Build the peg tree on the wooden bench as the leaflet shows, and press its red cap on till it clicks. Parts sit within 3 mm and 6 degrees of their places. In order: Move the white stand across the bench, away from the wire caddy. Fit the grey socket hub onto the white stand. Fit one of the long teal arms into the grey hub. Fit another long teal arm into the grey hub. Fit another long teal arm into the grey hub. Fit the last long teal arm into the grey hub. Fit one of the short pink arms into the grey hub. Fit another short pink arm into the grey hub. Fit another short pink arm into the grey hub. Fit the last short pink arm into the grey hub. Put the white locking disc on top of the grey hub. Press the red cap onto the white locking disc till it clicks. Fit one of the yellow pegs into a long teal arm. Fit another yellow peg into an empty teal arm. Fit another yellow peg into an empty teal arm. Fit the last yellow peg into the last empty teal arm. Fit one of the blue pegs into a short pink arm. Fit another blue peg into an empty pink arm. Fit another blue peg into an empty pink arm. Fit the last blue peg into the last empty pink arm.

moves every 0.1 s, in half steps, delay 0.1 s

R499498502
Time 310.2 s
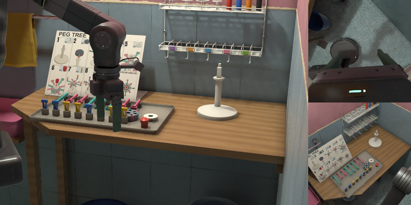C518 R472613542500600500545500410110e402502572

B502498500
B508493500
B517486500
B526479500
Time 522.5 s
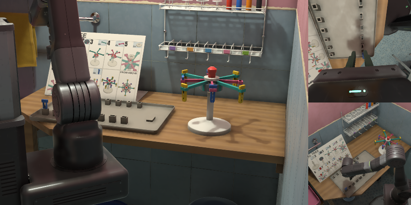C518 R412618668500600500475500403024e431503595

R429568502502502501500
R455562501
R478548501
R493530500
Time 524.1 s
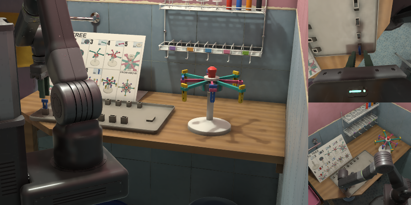C518 R398634669500600501474501404024e418510606

R503522499
R502524501
R503520499499500502476
R501512498
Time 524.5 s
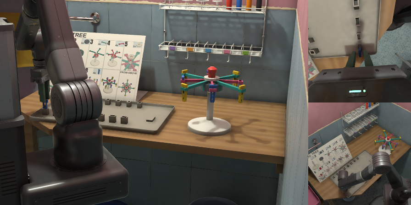C518 R398639669500600500474500404024e417512609

hold
R501498498500500500500
hold
hold
hold
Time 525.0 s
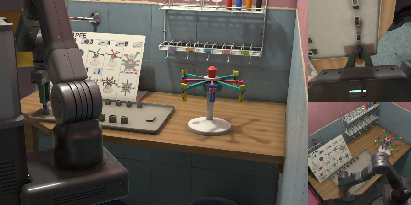C518 R398640669500600500474500404024e417512609

hold
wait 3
R503496499
R503490499
R500468500
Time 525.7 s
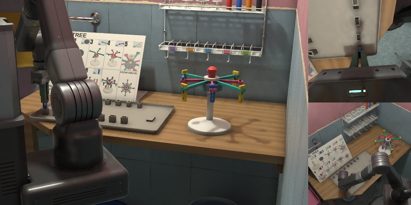C518 R398639669500600500474500404007e417512609

R503442499
R514420497500504500500
R532410493500508500500
R557408490500512500500
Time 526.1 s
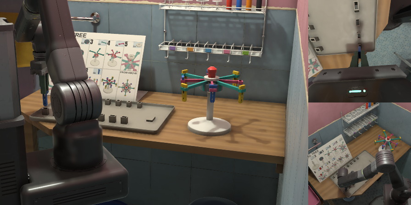C518 R400626669499600500472500404007e424506600

R581412485498516499500
R595420482498520499500
R604430482498522499500
R610438479498524499500
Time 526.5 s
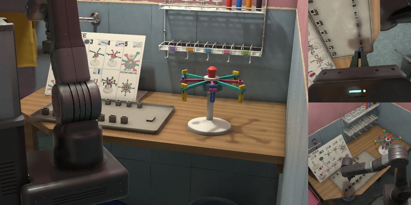C518 R415609666499600500462500408007e433501590

R614442480498524499500
R617448479498526499500
R617452479498528499500
R619456480499528497500
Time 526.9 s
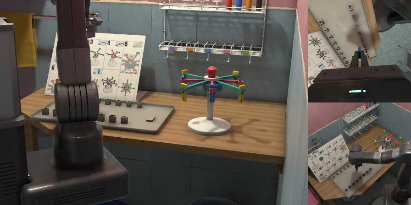C518 R442595662498600499443498418007e444497578

R620460478499528497500
R623464477498530499500
R624466478500532500500
R624468478500532500500
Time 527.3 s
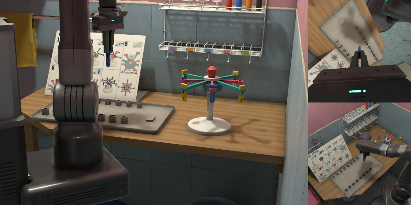C518 R468587657498600499426498432007e449496573

R623472477498530499500
R624474478498530499500
R624476478498530499500
R624480478498530499500
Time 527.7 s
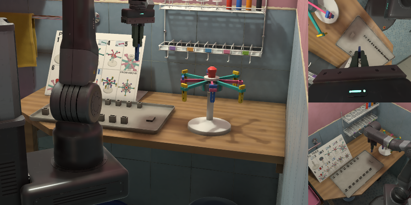C518 R491581653497600499414497448007e452496575

R626484480499530497500
R627486478499530497500
R627488478500530500500
R627492478500528500500
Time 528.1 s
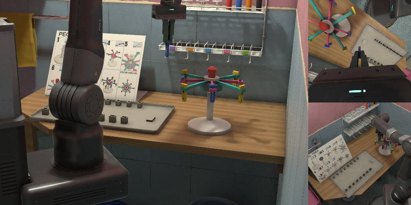C518 R521576648497600499404497472007e463499583

R627496478498526499500
R625500477498524499500
R625506477500522500500
R624514478501522498500
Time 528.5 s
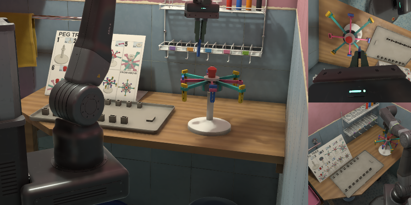C518 R545576644496600499401496488007e474503589

R620524478499520497500
R607538480498516499500
R589550483500512500500
R557554487501508498500
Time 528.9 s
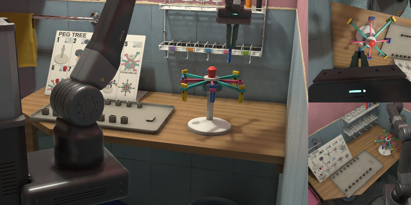C518 R573582640496600500400496504007e496514597

R527552493
R508538498
R500524500
R498514499
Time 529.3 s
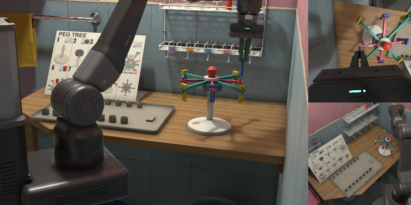C518 R579592639497600500400497506007e499516598

R498508499
hold
hold
hold
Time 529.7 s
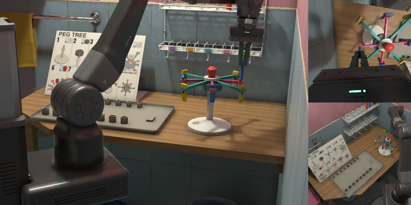C518 R579594639497600500400497506007e500516598

hold
hold
R495498497
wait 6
R498500499
R497504498
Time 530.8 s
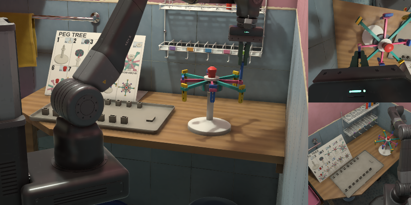C518 R579594639497600500400497506007e499516598

R498506496
R499508497
R498510499
R498510499
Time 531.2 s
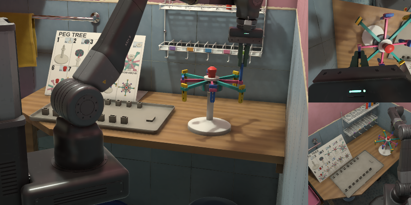C518 R579595638497600500400497506007e499516598

R498508499
R498510499
R498510499
R498510499
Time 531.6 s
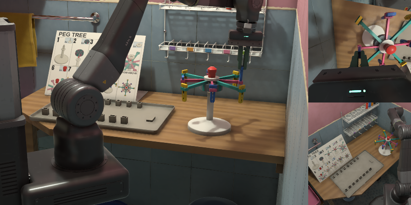C518 R579598638497600500400497506007e500517599

R497510498
R497510498
R498510499
R498510499
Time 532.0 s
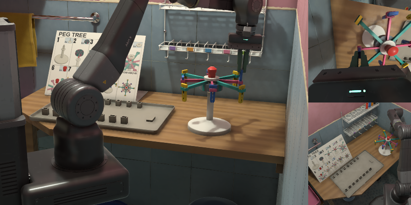C518 R578600638497600500400497506007e500517599

R498510499
R498510499
R498510499
R499510497
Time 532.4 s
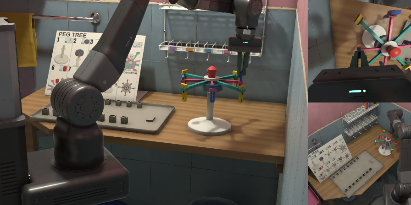C518 R578603638497600500400497506007e501518599

R499510497
R498510499
R498510499
R497508498
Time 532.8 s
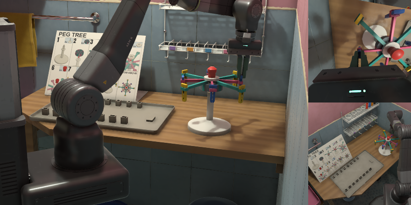C518 R578606638497600500400497506007e501518600

R497508498
R498506499
hold
hold
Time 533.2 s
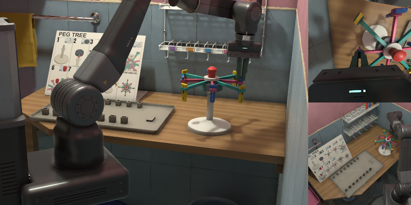C518 R578608638497600500400497506007e501518600

hold
R498498499500500500517
hold
hold
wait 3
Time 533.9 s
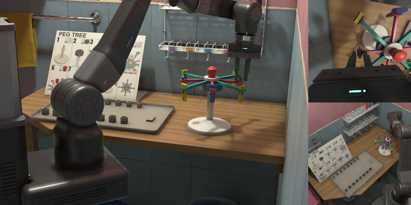C518 R578608638497600500400497506024e501518600

R498492499
R498480499
R497464498500500500506
R495446497
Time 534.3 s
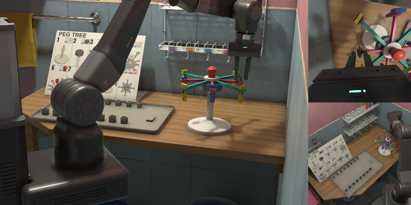C518 R578605638496600500400497506024e500517599

R489428496501500498526
R476416490500500496500
R463416487500500496527
R457432486499500497500
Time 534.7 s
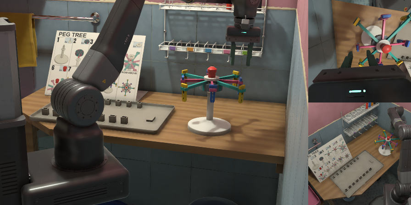C518 R575589637499600500400499506058e493511595

R459454487
R467474490
R479486492
R490494497500500500500
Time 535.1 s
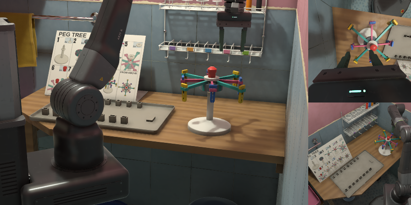C518 R567581635500600500400500506059e487507591

hold
hold
hold
hold
